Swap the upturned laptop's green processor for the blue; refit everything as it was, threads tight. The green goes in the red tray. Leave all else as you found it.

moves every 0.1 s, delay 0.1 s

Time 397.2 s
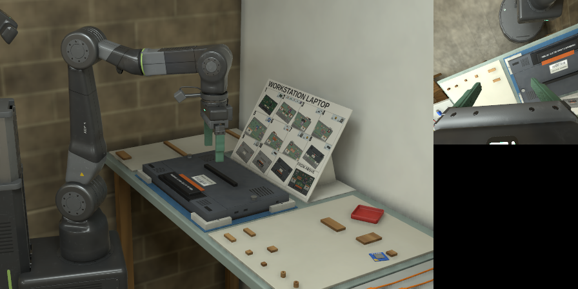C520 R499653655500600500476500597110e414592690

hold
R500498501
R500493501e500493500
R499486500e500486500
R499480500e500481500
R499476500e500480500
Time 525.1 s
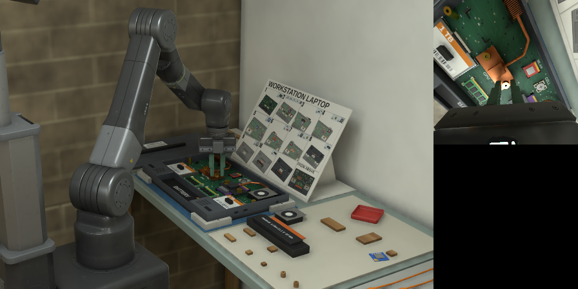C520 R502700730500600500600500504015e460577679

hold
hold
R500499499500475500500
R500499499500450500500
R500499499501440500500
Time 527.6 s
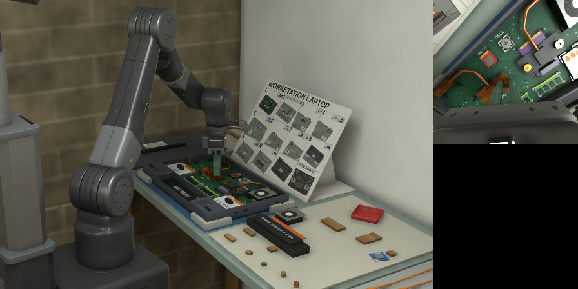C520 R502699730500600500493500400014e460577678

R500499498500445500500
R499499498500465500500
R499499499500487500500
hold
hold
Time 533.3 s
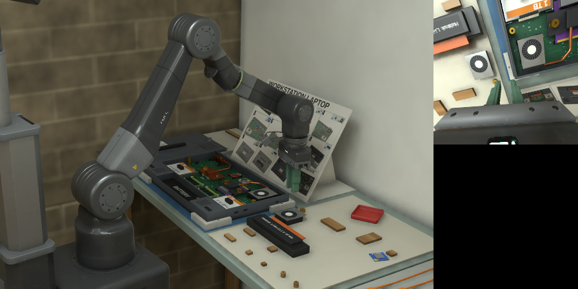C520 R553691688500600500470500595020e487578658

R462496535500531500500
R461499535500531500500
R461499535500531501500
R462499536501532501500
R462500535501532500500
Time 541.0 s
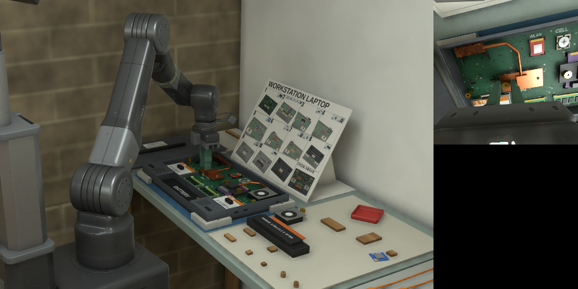C520 R493701746500600500531500405020e456581686

R500499499500560500500
R500499499500560500500
R499499498500560500500
R499499498500560500500
R500499499500560500500
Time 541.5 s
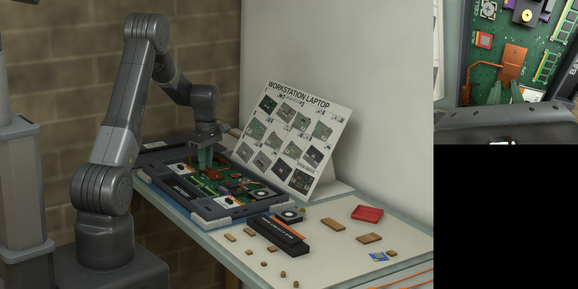C520 R493701746500600500428500431020e455581686

R500499499500560500500
R500499499500560501500
R500499499500559501500
R500499498500560500500
R500500498500560500500
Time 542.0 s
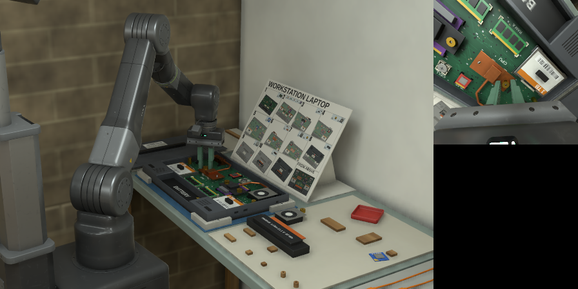C520 R493701746500600500406500534020e456582686

R500499499500560500500
R500499499500560500500
R499499499500560500500
R499499498500560500500
R500499499500560500500
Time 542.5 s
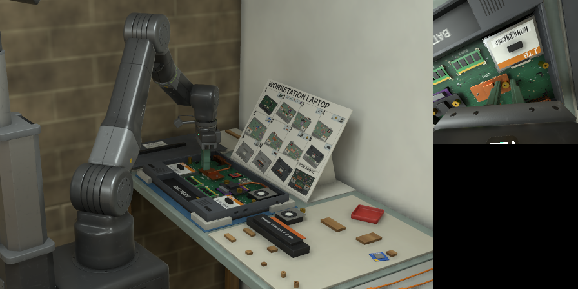C520 R493701746500600500479500598020e456582686

R500499499500560500500
R500499499500560500500
R500499498500560500500
R500499498500559500500
R500499499500555499480
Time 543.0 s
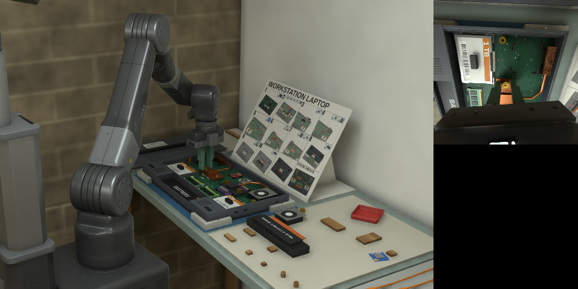C520 R493701746499600500579501561020e456582686

R500499499500535499500
R499500499501513500500
hold
hold
hold
R500499499500475500500
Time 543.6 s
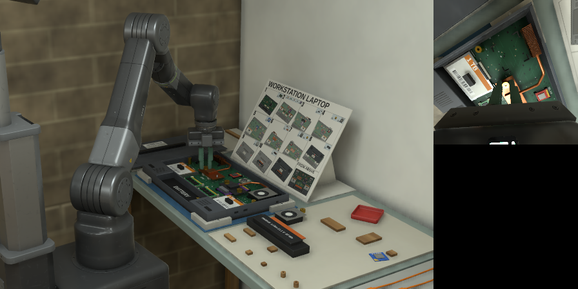C520 R493701746500600500599500512014e455581686

R500499499500450500500
R500499499500441500500
R500499499500440500500
R500499499500440500500
R500500499500440500500
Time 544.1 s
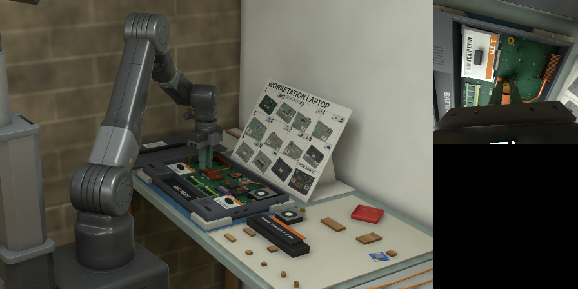C520 R493701746500600500559500580014e456581686

R500499499500440500500
R500499499500440500500
R500499499500440500500
R500500499500440500500
R500499499500440500500
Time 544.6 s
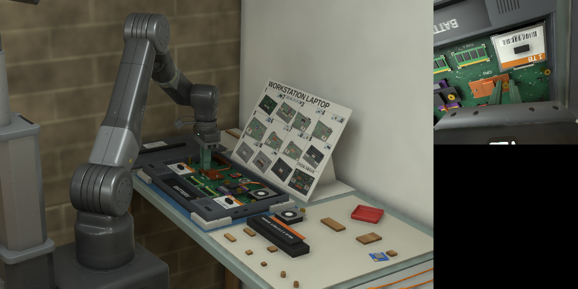C520 R493700746500600500454500589014e456581686

R500499499500440500500
R500499499501440500500
R500499499501440500500
R500499499500440500500
R500499499500440500500
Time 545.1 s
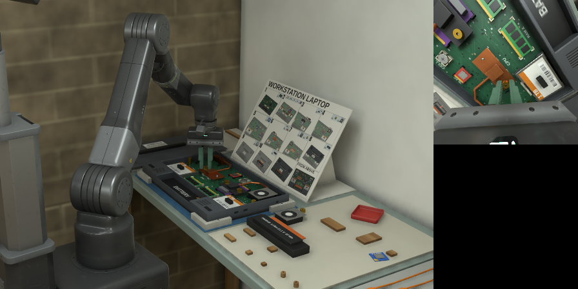C520 R493700746500600500400500497014e456581686

R500499499500440500500
R500499499501440500500
R500499499501440500500
R499499499500440500500
R499499499500440500500
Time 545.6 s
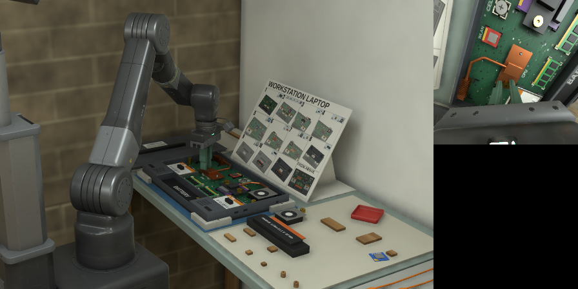C520 R493700746500600500459500409014e456581686

R499499499500440500500
R499499499500440500500
R500499499501444500510
R500499499501465500506
R500499499500488500500
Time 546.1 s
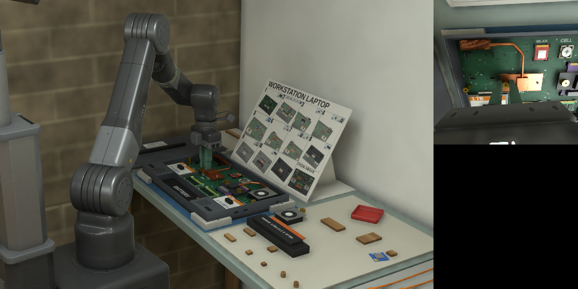C520 R493700746500600500555500417014e456581686

hold
R500500498500504500500
R500500498500525500500
R500499499500547500500
R499499499500558500500
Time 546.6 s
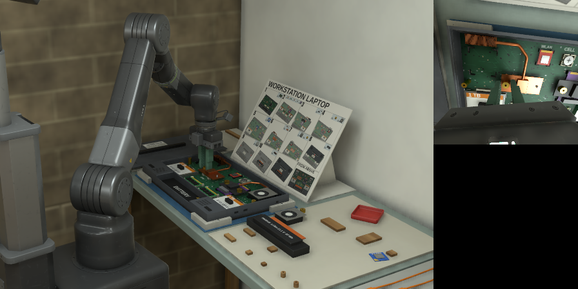C520 R493701746500600500560500420020e456582686

R499499498500560500500
R500499499500560500500
R500499499500560500500
R500499499500560500500
R500499498500560500500
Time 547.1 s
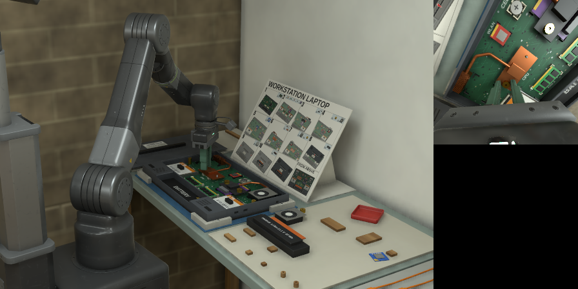C520 R493701746500600500455500411020e456582686

R500499499500560500500
R500499499500560500500
R500499499500560500500
R500499498500560500500
R500499498500560500500
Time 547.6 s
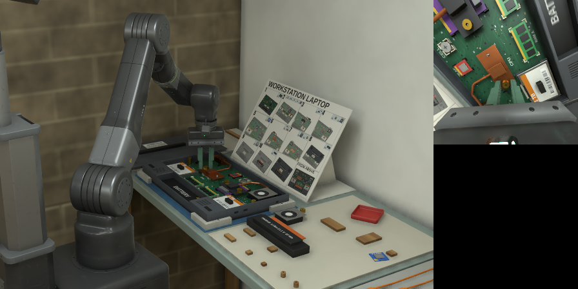C520 R493700746500600500400500502020e456581686

R499499499500560500500
R499499499500560500500
R500499499500559500500
R500499499500559500500
R500500499500560500500
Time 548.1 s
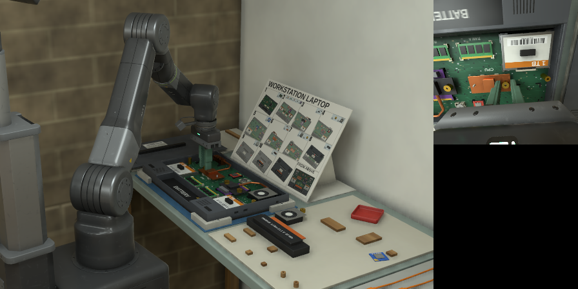C520 R493700746500600500458500591020e455581686

R500500498501560500500
R500499498501560500500
R500498499500560500500
R500499499500560500500
R499500499500560500500
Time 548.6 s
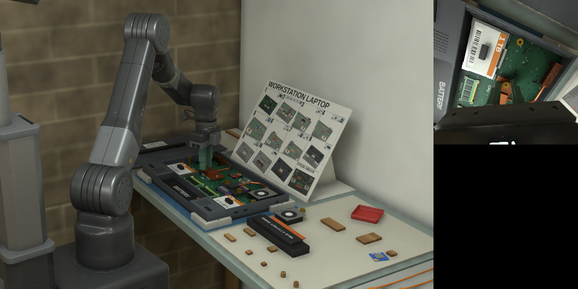C520 R493700746500600500554500584020e456581686

R499499499500556500479
R500499499500535500500
R500499498500513500500
hold
hold
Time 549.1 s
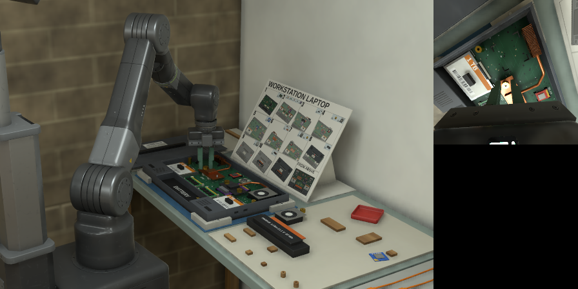C520 R493701746500600500599500512019e456582686

R500499499
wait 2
R500499499501475500500
R500499499501450500500
R500499499500441500500
R500499499500440500500
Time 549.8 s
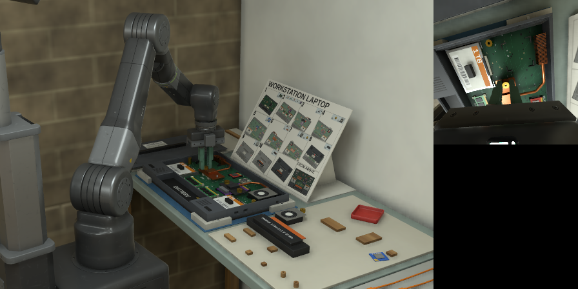C520 R493701746500600500588500547014e456581686

R500499499500440500500
R500499499500440500500
R500499499500440500500
R500499499501440500500
R500499499501440500500
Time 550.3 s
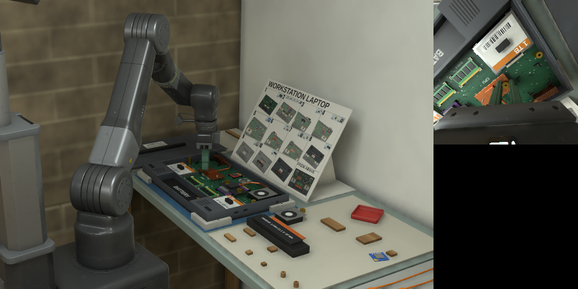C520 R493701746500600500508500600014e456582686

R500499499500440500500
R500499499500440500500
R500499499500440500500
R500499499501440500500
R500499499501440500500
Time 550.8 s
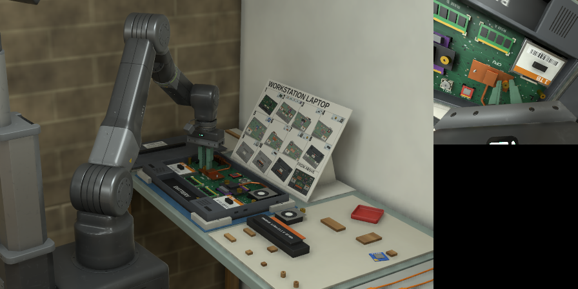C520 R493700746500600500409500540014e456582686

R500499499500440500500
R500499499500440500500
R500499499500440500500
R500499499500440500500
R500499499501440500500
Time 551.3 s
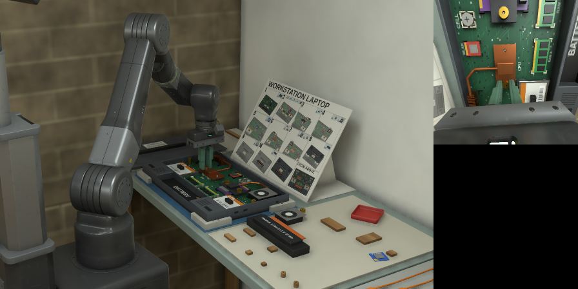C520 R493700746500600500424500435014e456582686

R500499499501440500500
R500499499500440500500
R500499499500440500500
R500499499501440500500
R500499499501444500510
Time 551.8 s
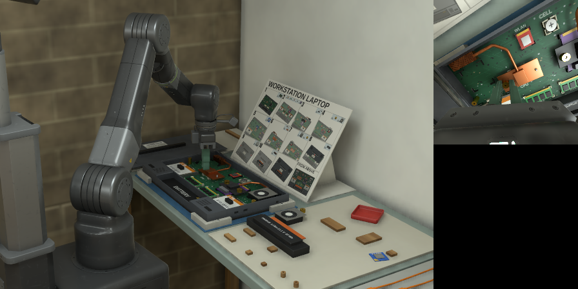C520 R493700746500600500525500403014e456582686

R500499499501465500506
hold
R500499499500498500500
R500499499500504500500
R499499498500525500500
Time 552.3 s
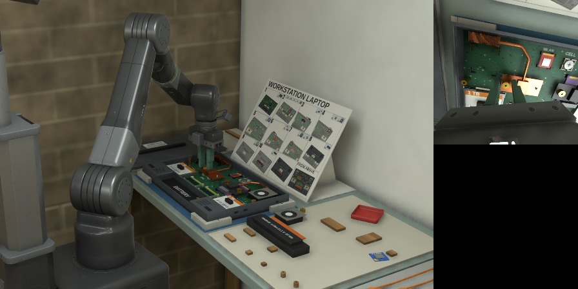C520 R493700746500600500571500430023e456582686

R499499498500548500500
R500499499500558500500
R500499499500560500500
R500499498500560500500
R500499498500560500500
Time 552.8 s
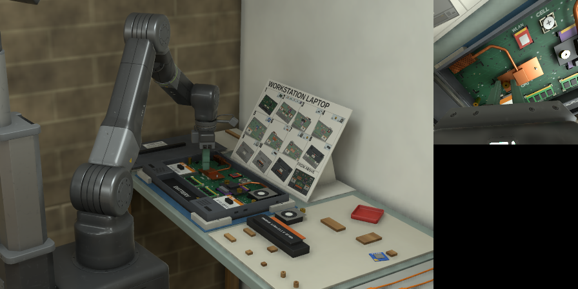C520 R493700746499600500498500400020e456581686

R500499499500560500500
R500499499500560500500
R499499499500560500500
R499499499500560500500
R500499499500560500500
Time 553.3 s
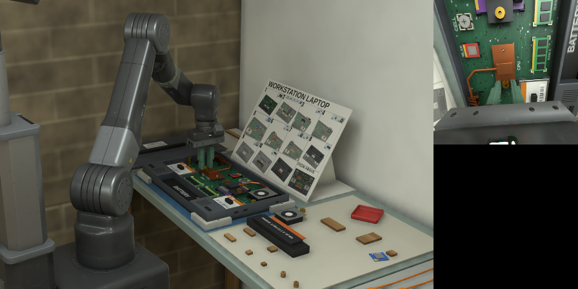C520 R493700746500600500414500448020e456581686

R500499499500559500500
R500499499500559500500
R500499498500560500500
R500499498500560500500
R500499499500560500500
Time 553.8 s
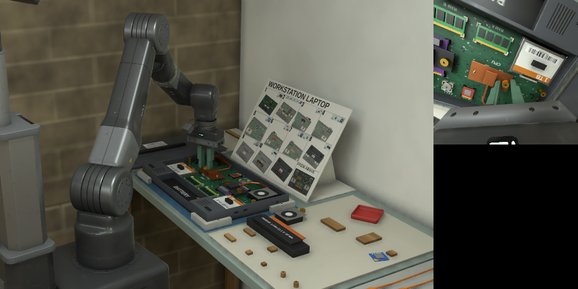C520 R493700746500600500422500563020e455581686

R500499499500560500500
R499500499500560500500
R499500499501560500500
R500499499501560500500
R500498498500560500500
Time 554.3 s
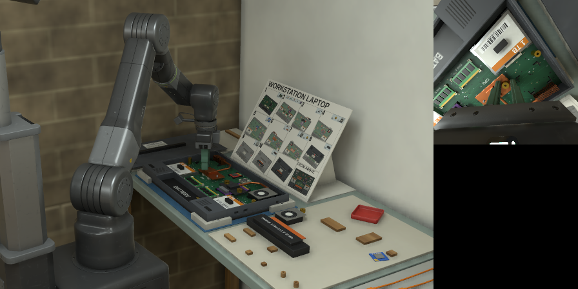C520 R493701746500600500523500597020e455581686

R500499498500560500500
R500499499500560500500
R500499499500556500480
R500499499501535500500
R500499498501513500500
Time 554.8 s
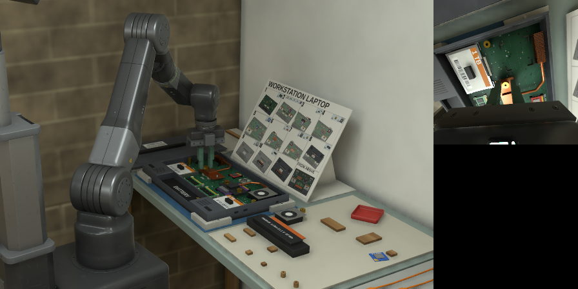C520 R493700746500600500597500524020e456581686

R500499498500502500500
hold
hold
hold
hold
R500499499500475500500
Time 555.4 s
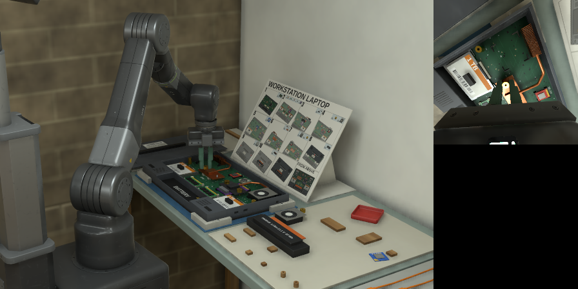C520 R493700746500600500599500512014e455581686

R500499499500450500500
R500499499500441500500
R500499499500440500500
R500499499500440500500
R500499499500440500500
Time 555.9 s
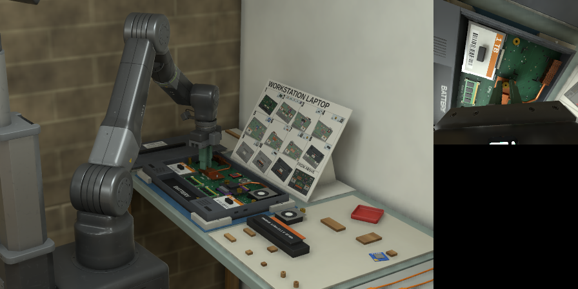C520 R493700746500600500550500587014e456581686

R500499499500440500500
R500499499500440500500
R500499499500440500500
R500499499500440500500
R500499499500440500500
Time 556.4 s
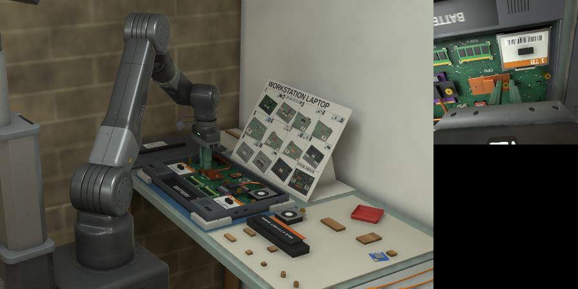C520 R493700746500600500444500583014e455581686

R500499499500440500500
R500499499500440500500
R500499499500440500500
R500499499501440500500
R500499499501440500500
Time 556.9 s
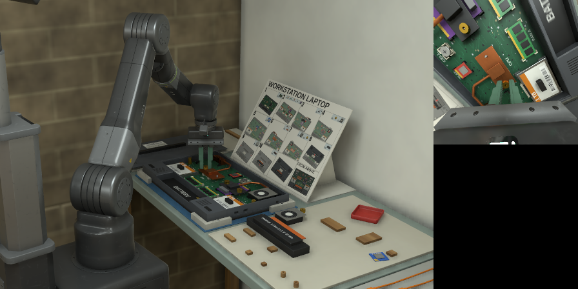C520 R493700746500600500401500485014e455581686

R500499499500440500500
R500499499500440500500
R500499499500440500500
R500499499500440500500
R500499499500440500500
